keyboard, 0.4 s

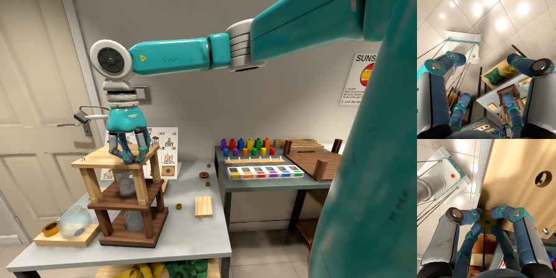R -189 166 318, 0 100 0, 52 0 85, 18, tips 0 -14 122, 16 0 122, 0 17 122, -15 0 122. L -383 -44 -189, 0 100 0, -98 0 -18, 77, tips 0 45 123, 45 0 123, 0 -46 123, -46 0 123. Base. Head -50 20. Camera 483, 0 34 94, 100 0 0

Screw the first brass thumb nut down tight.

R> f4 e12 x15
